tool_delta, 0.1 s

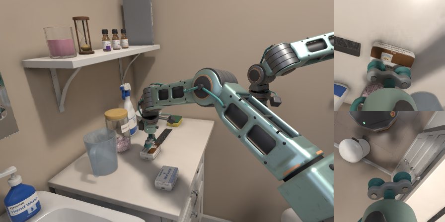R 306 333 694, 0 100 0, -91 0 -42, 40. L -89 442 801, -8 99 13, -34 10 -93, 40. Camera 501, -1 35 94, 100 4 0

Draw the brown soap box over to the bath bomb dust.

R500500500 L500500500501499500500
